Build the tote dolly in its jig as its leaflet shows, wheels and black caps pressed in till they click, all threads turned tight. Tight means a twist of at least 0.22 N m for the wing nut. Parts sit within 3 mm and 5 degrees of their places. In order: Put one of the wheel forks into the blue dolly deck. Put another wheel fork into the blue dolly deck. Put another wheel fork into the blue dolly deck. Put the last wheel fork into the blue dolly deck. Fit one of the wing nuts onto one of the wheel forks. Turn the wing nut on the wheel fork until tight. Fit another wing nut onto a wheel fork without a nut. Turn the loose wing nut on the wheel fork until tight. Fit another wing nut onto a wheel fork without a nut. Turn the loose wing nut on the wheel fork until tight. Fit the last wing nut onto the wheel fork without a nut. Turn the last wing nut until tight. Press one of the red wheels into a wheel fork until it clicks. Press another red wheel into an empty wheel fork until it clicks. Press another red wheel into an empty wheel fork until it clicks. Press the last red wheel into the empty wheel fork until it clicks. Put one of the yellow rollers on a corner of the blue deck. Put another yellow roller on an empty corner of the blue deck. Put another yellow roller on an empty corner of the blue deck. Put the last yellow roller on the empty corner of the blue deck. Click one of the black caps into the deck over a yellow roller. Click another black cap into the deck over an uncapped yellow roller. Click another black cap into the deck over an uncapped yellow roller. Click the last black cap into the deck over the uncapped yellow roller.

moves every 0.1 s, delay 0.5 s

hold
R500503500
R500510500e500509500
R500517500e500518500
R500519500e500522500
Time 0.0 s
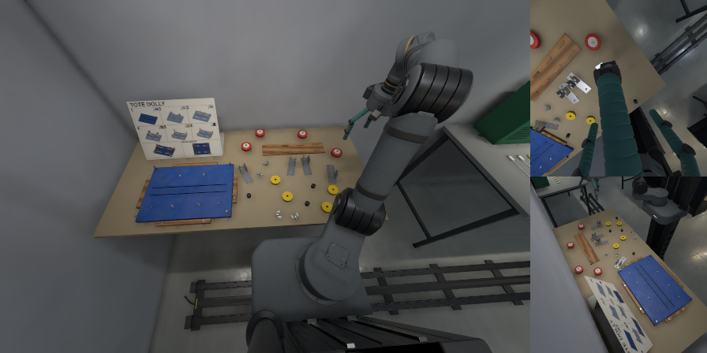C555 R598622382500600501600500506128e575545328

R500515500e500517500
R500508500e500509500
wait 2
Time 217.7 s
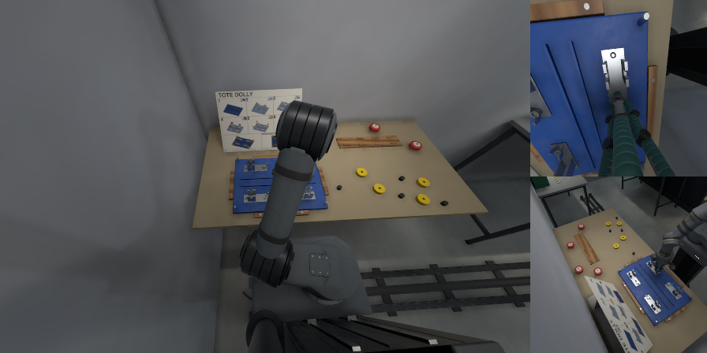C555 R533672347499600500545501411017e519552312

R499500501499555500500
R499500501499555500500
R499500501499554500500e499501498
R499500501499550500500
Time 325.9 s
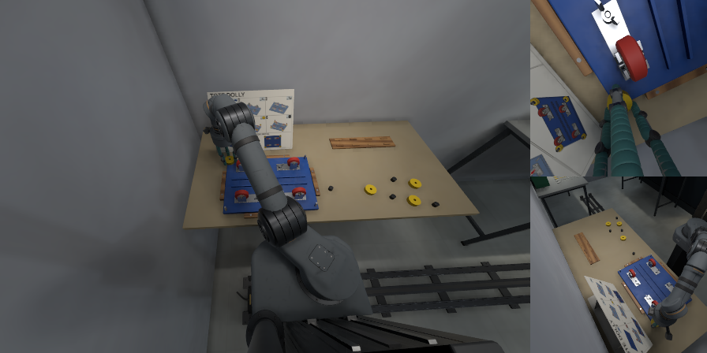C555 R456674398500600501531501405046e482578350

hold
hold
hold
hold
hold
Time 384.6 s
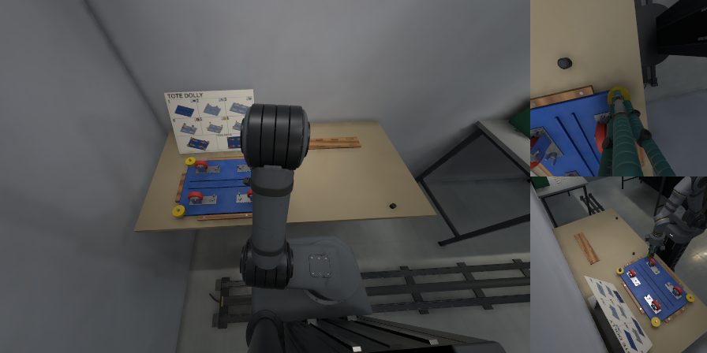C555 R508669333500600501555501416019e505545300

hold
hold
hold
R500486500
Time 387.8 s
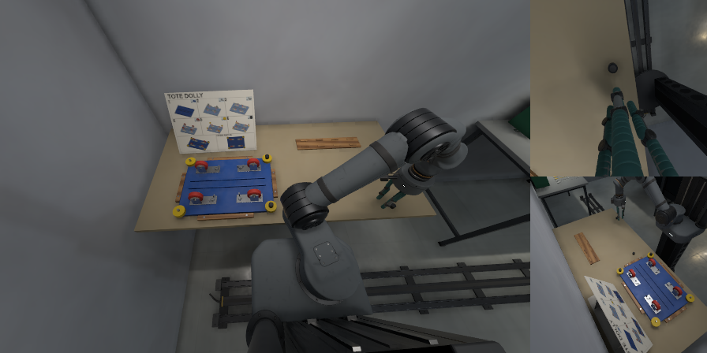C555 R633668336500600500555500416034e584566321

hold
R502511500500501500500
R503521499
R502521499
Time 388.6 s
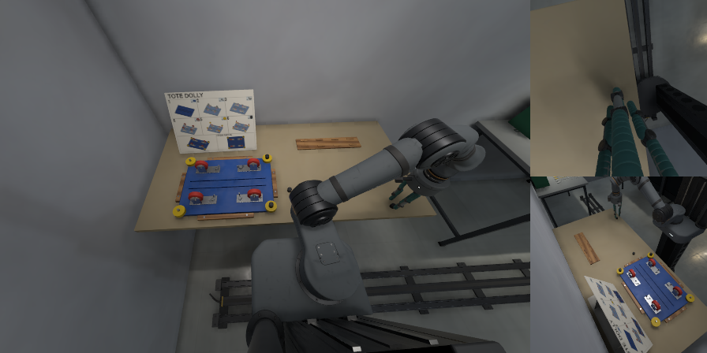C555 R643673336500600500554500416034e593572322

hold
R500500500500500500466
hold
R500500500
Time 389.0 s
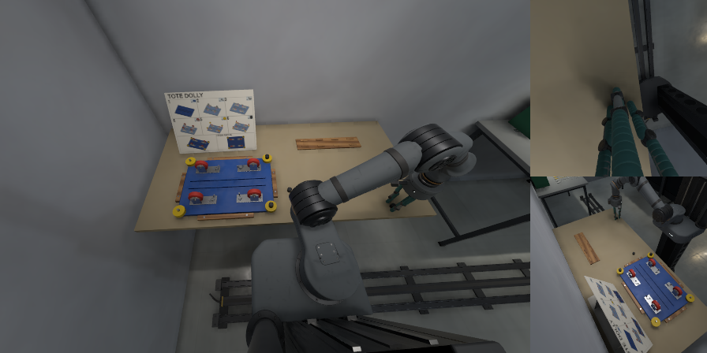C555 R644677336500600500554500416034e594574322

hold
hold
hold
hold
hold
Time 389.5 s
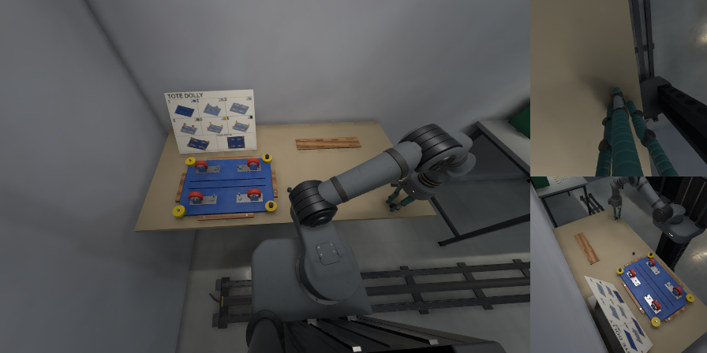C555 R644677336500600500554500416026e594574322

hold
hold
R500487500
R498473500
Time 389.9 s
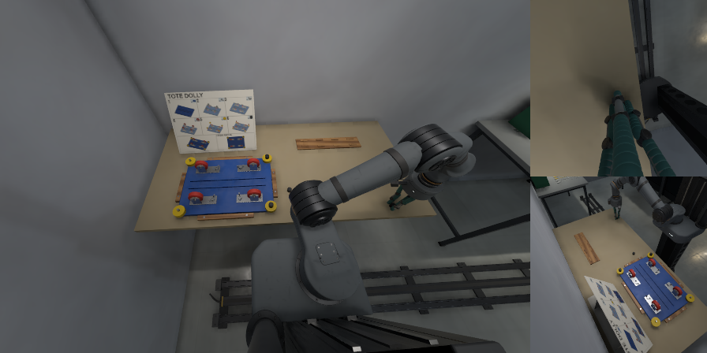C555 R643677336500600500554500416019e594574322

R487464499
R476463499500499501500
R463470499500498501500
R454481499499498501500
R449491499499498501500
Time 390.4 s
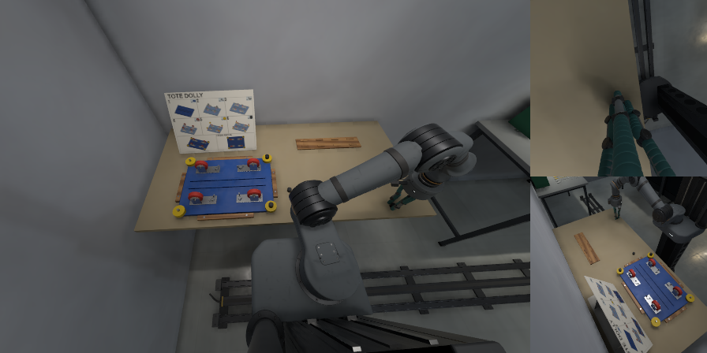C555 R643673336501600500554500416019e592571321

R447497499499497501500
R447499499499497501500
R447500499500498501500e461489491
R447500499500498501500
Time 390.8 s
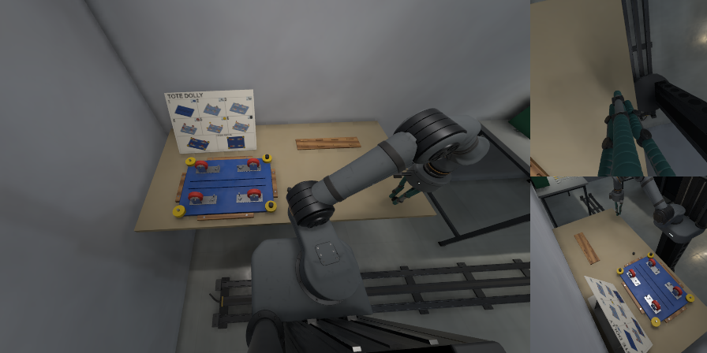C555 R631659336501600501556500417019e578559319

R448500498499497501500
R448500499499497501500
R448500499
R448500499500498501500
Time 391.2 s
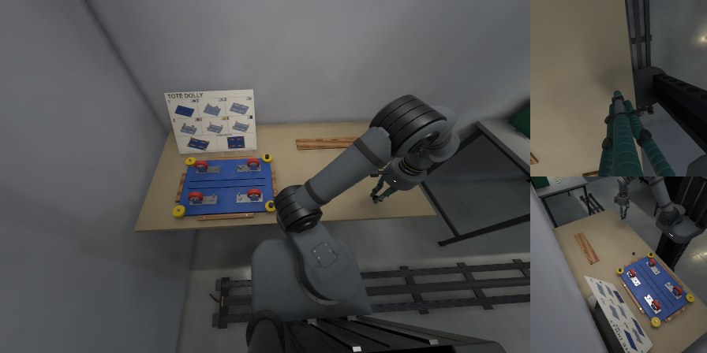C555 R609658335501600500559500419019e560552315

R448500499500497501500
R448500499499497500500
R449500499499497500500
R448500499500497501500
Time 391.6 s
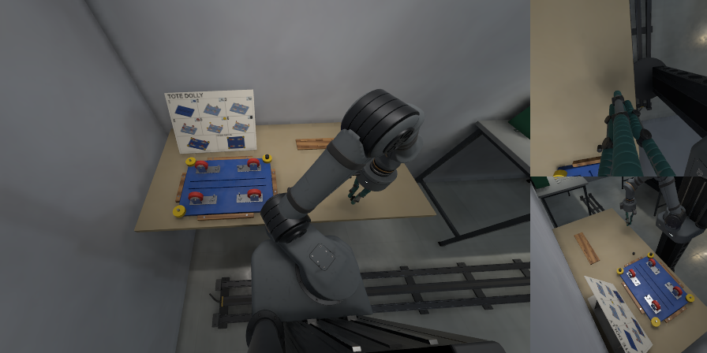C555 R586658335501600500562500422019e543547311

R448500499
R449500499500498501500
R448500499500497501500
R448500499500497501500
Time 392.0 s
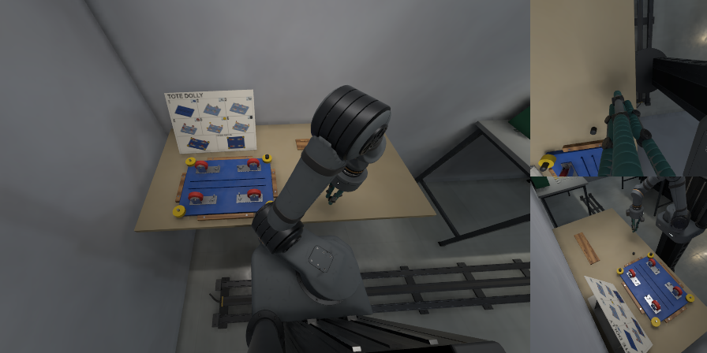C555 R563658334501600500565499424019e528543306

R448500499500498501500
R448500499500498501500
R448500499500497501500
R448500499500497501500
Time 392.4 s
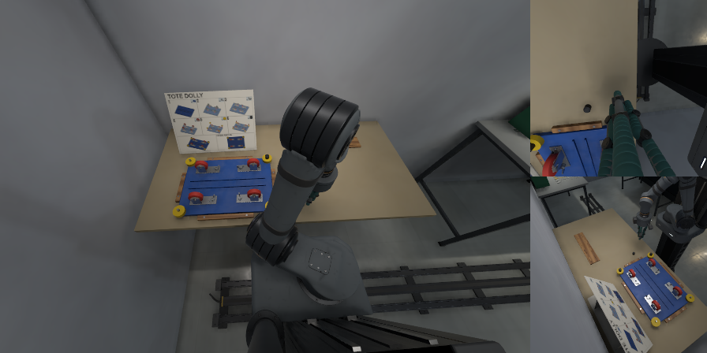C555 R540658334501600500567499426019e516541299

R448500499500497501500
R449500500e481506493
R451500500501498502500e482507495
R457500499501498502500
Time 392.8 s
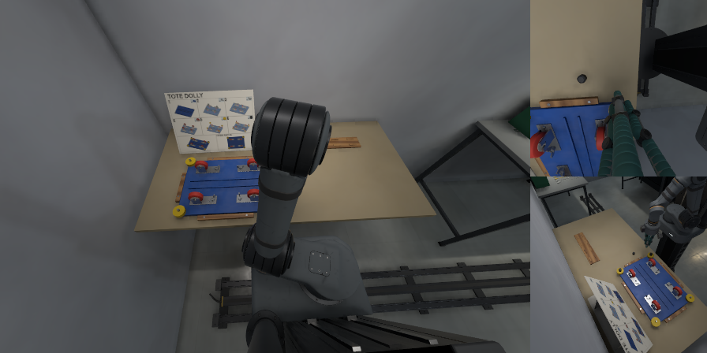C555 R517658333501600500570499429019e507541294

R466500501501498501500
R481501501
hold
hold
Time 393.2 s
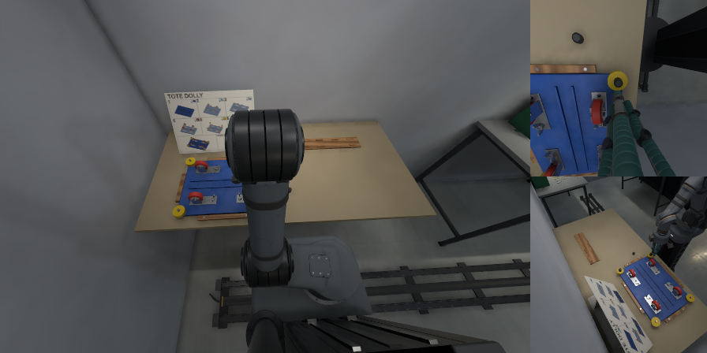C555 R495658332501600499573498431019e498543292

hold
hold
hold
B500503500
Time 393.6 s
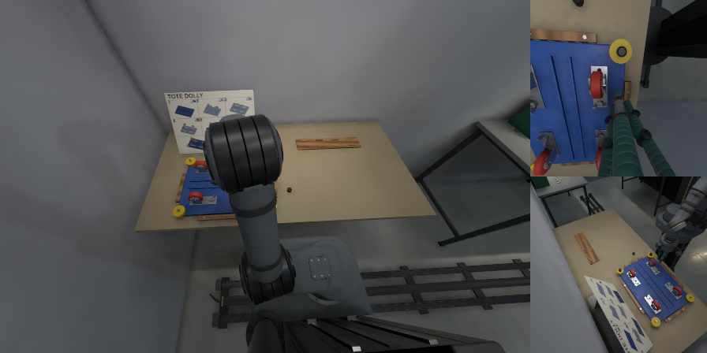C555 R483659332501600500574499433019e495544292

B500511500
B500523500
R498500500 B500536500
B501546500
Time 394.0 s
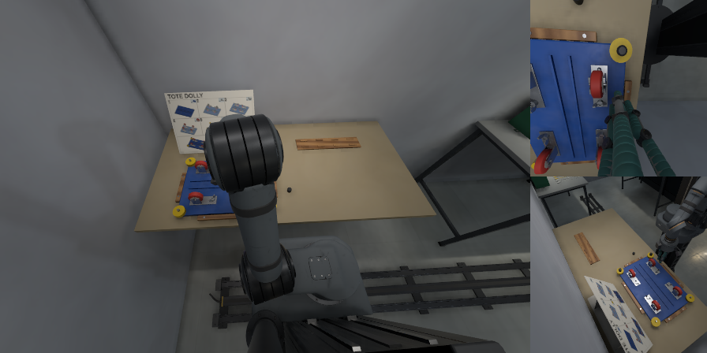C555 R483659332500600500574500433019e495544292

B501554499
B500559499
B500563500
B501564500
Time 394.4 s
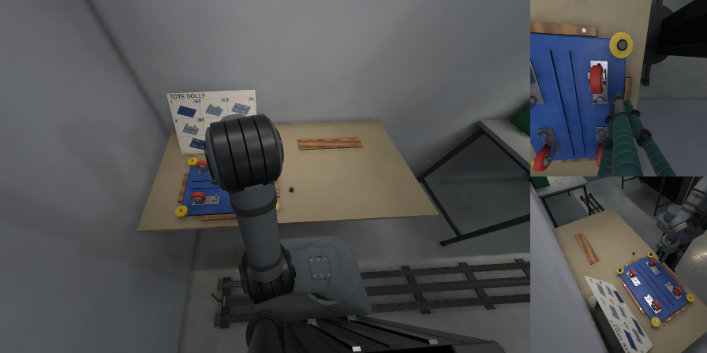C555 R483658332500600500574500433019e492544291

B501562499
B500558499
B500552500
B500544500
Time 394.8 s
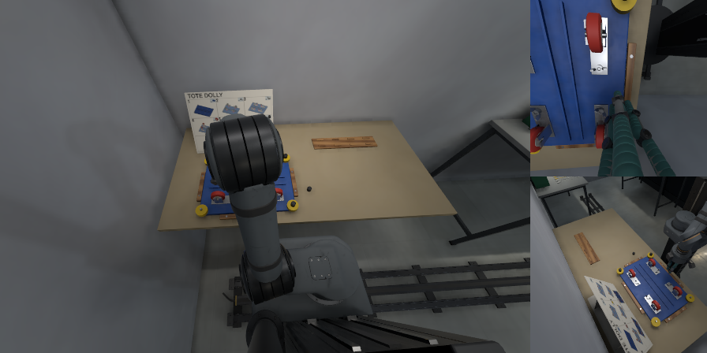C555 R483658332500600500574500433019e494544292

B500533500
B501522500
B500510500
hold
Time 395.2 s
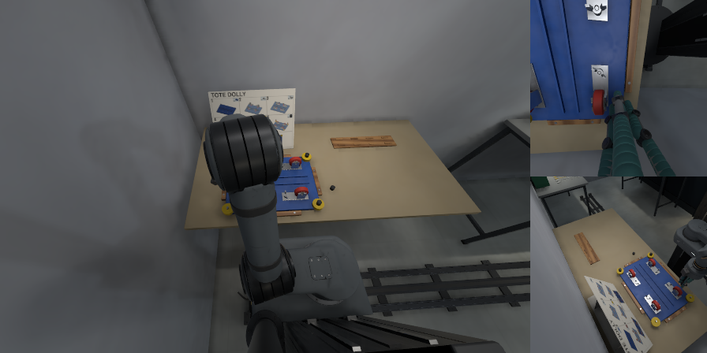C555 R483658332501600500574500433019e492544292

R501499499500500501500
hold
hold
hold
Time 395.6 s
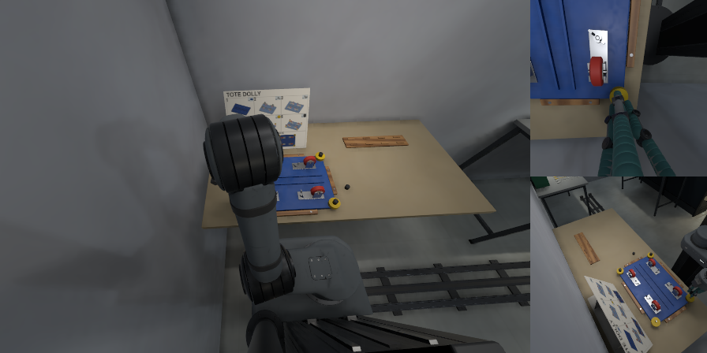C555 R483658332501600500574500433019e495543291

hold
hold
R494508498
R489515496500499500500
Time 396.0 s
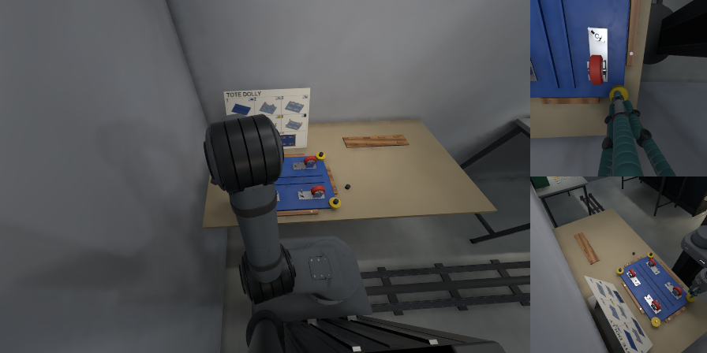C555 R483658332500600500574500433019e495544291

R492516497
R497512499
R500510500
R501510499
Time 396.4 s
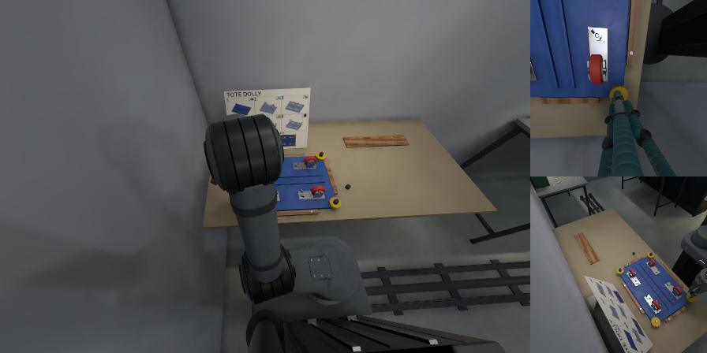C555 R482660332500600500574500433019e494544292

R500510500
R499511500
R499511500
R499509499
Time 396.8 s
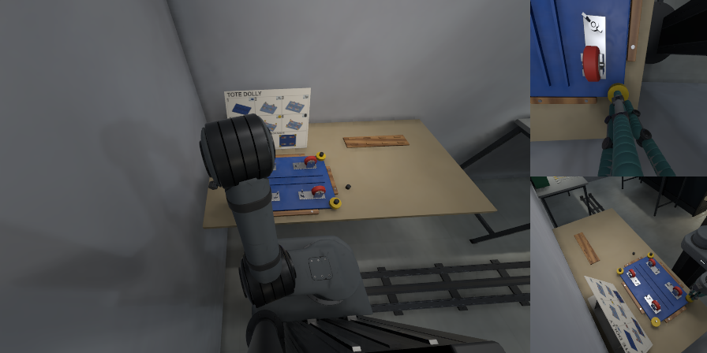C555 R480666331500600500575500434019e492546296

R499509500
hold
hold
R499505500
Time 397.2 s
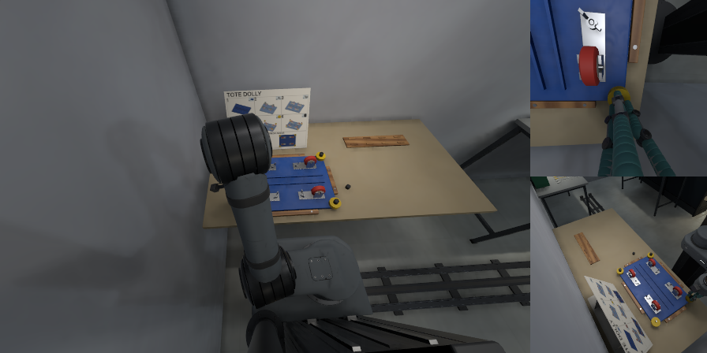C555 R480669331500600500575500434019e491548298

R499501500
R499499500
R499497500
hold
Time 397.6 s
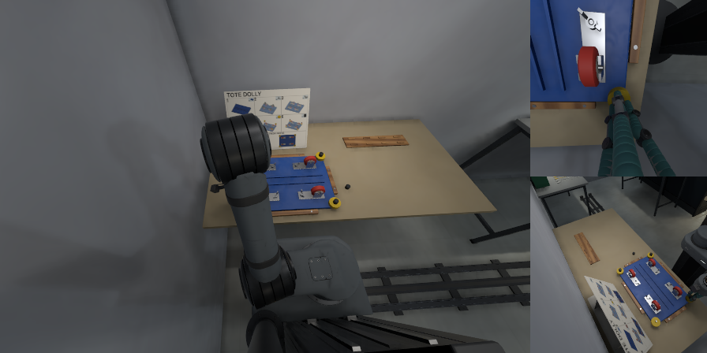C555 R480669332500600501575501434019e490548299

hold
R499497500499500501511
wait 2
R500500500500500500500
hold
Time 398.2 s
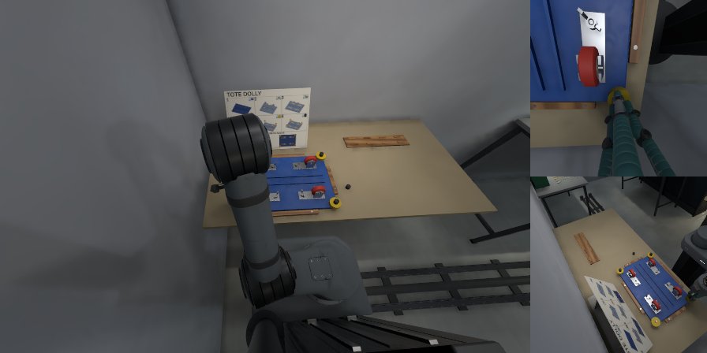C555 R480669331500600501575500434019e491548298

hold
hold
hold
hold
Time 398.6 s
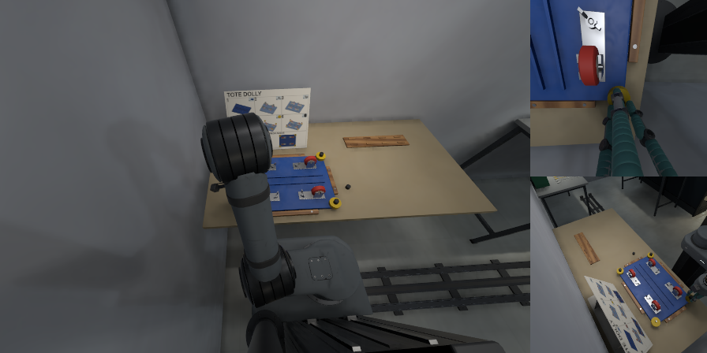C555 R480668331500600500575500434031e491548298

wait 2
R500487500
R502473500
R511464502
R522463505500500500504
R535473509
R546485511
R551494512
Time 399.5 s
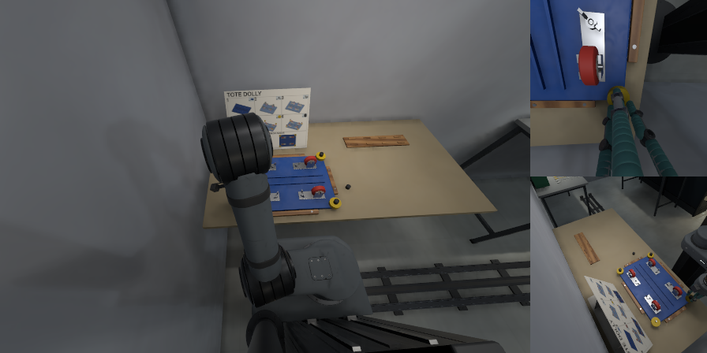C555 R480663331500600500575500434030e493545294

R552498513
R552500512
R552500512
R552500512
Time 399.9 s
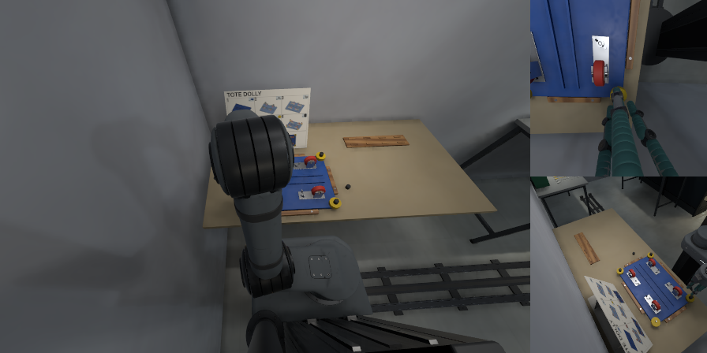C555 R494651335499600501575501434034e500540288

R551500512
R551500512
R552500512e523506519
R552500513e524507519
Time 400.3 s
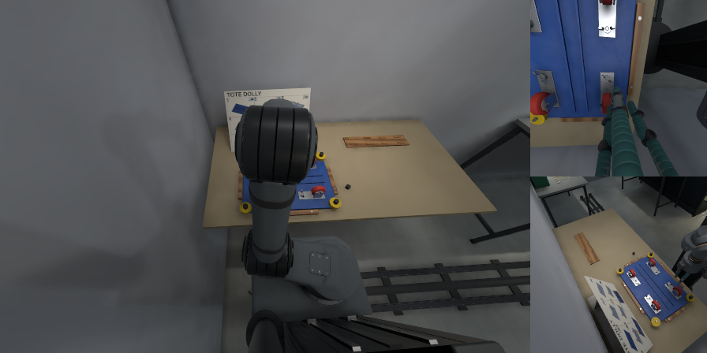C555 R517650340499600501575501434034e508540295

R551500512
R551501512
R551502513
R551505513
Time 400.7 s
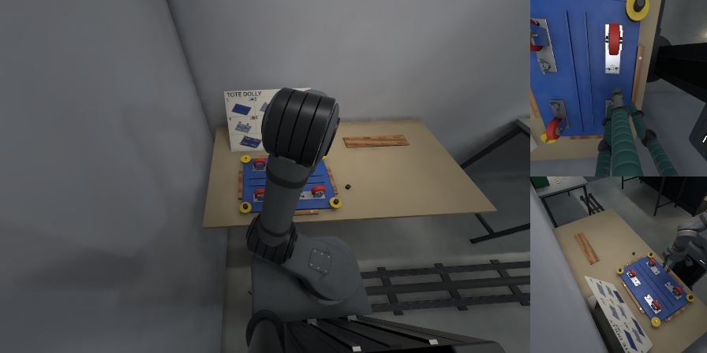C555 R536650345499600500575501434034e517541304

R550509512500500499500
R549515512
R547520512
R544525511
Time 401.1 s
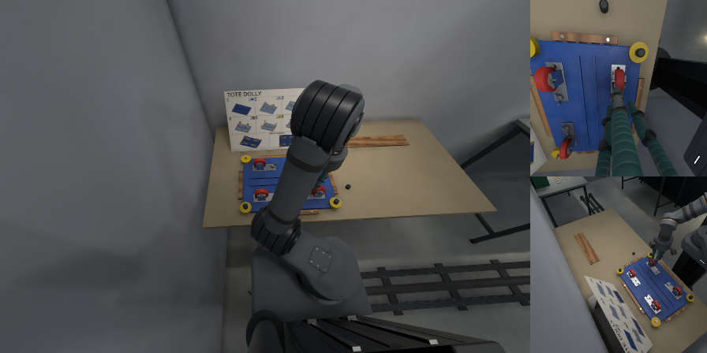C555 R559650350499600500575501434034e530545313

R540527510
R533526508
R525521507e520518509
R513511504e509512504
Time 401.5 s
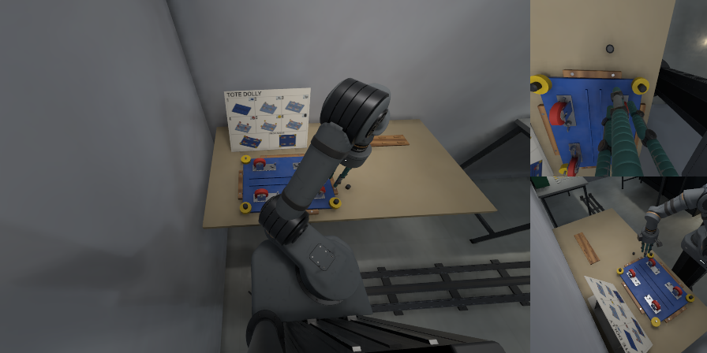C555 R583657356499600499575500434034e547551324

R503503502
hold
hold
R502508501
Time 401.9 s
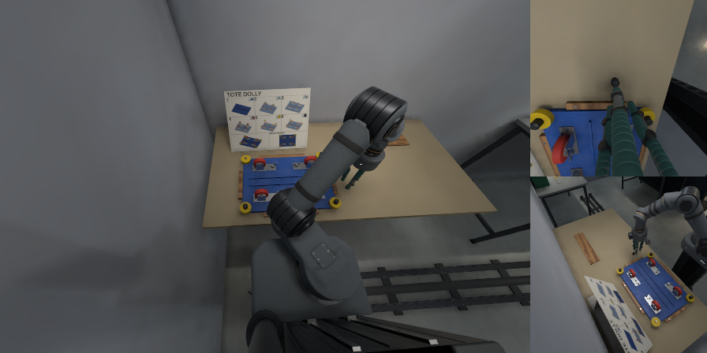C555 R597667359499600499575500434034e561560330

R503516502
R502517502
R500514502
R500511501
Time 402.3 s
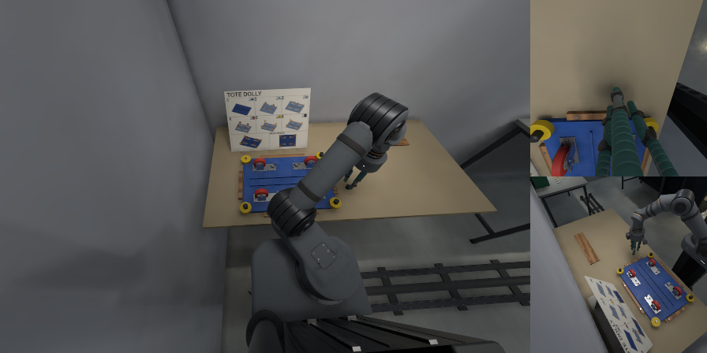C555 R599668360500600500575500434034e561561331

R500509500
R500505500
R500503500
hold
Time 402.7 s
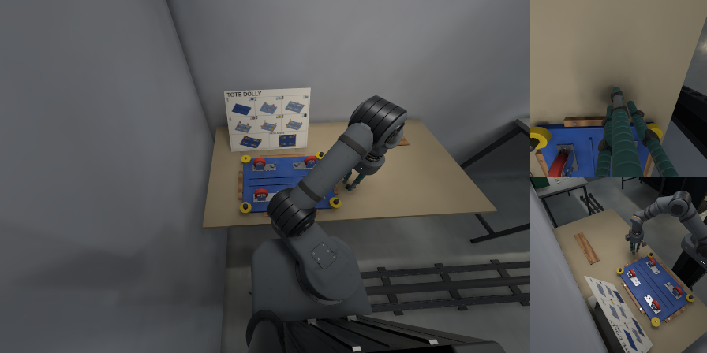C555 R600674361500600500575500434034e564565333

R500500500
R500500500501501500465
hold
R500500500500500500500
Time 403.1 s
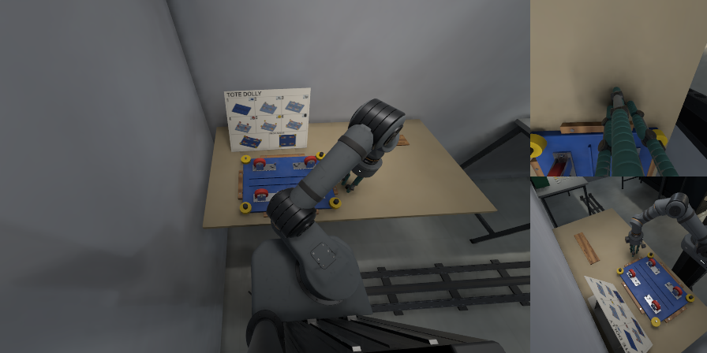C555 R600678361500600500575500434034e565566333

hold
R500500500
hold
hold
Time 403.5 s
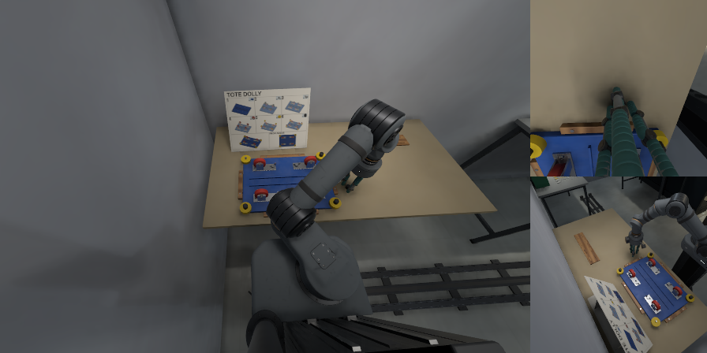C555 R600678361500600501574500433033e565566333

hold
hold
hold
R500487500
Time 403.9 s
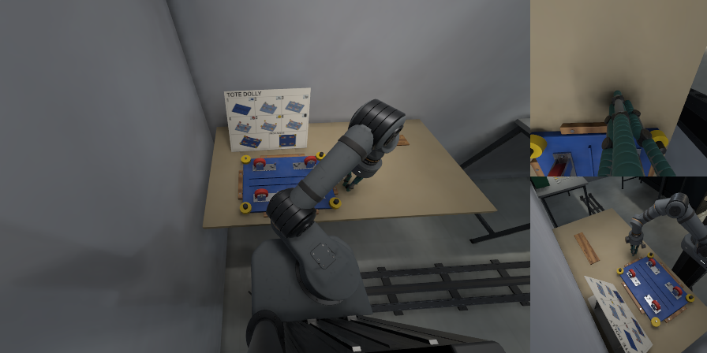C555 R600678361500600501574500433020e565566333

R499472500
R496460500
R492455502
R481457506
R470464510499500500500
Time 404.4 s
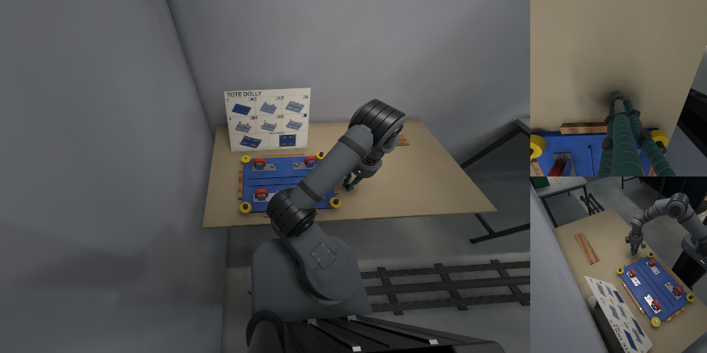C555 R600677361500600500574500433019e564565332

R459476513
R453486515
R451494516
R451498516
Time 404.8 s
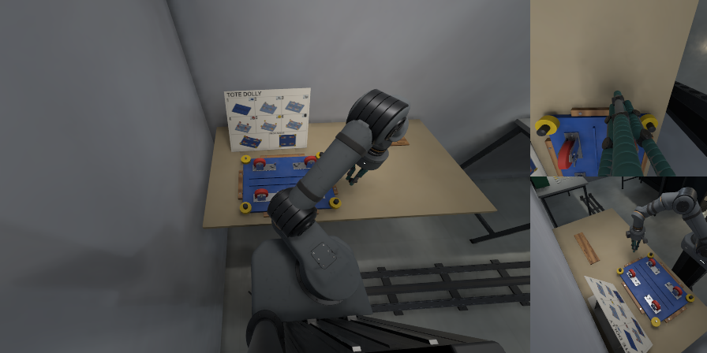C555 R598659362501600501574500433019e556555329

R451500516
R451501516
R451500516
R451500516e474504501
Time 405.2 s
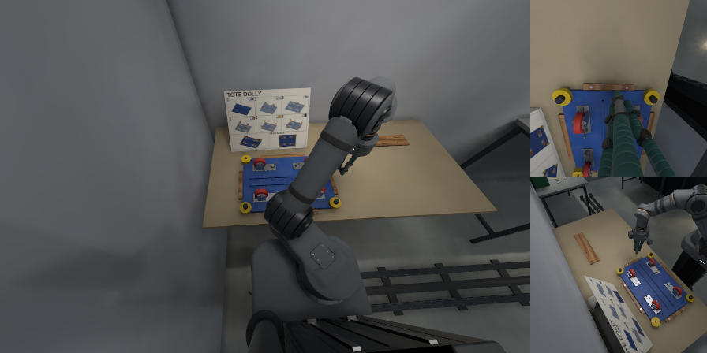C555 R579650367501600501575499433019e542550327

R451500517
R450501516
R451500517
R451500516
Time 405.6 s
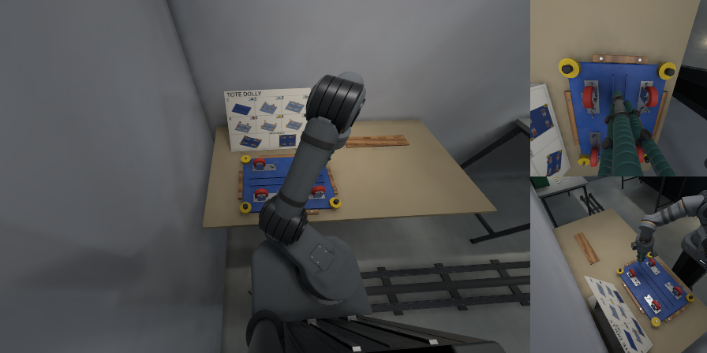C555 R558650374501600500574499433019e531550328

R451500516
R451501516501500500500
R451501517
R451500516
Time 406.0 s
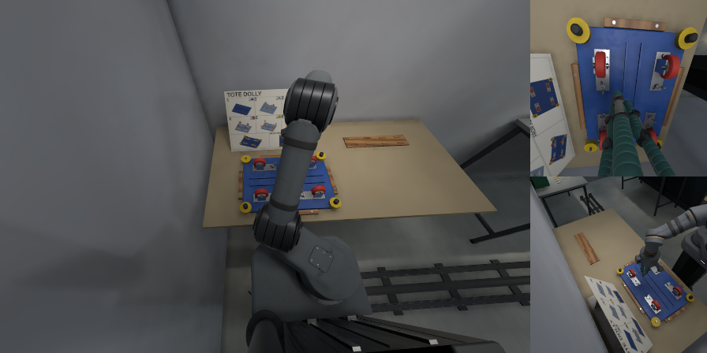C555 R536650381501600500574499433019e520552330

R451501516
R451503517
R452508517
R456513515
